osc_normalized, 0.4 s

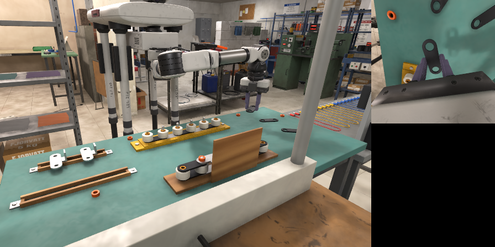R 655 206 96, 1 1 -100, 91 42 1, 32. Base. Camera 1245 -577 399, -75 54 -38, 58 81 2

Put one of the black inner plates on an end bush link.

[-0.242, -0.535, 0.000, -0.017, -0.003, -0.410, 1.00, 0.000, 0.000, 0.000]
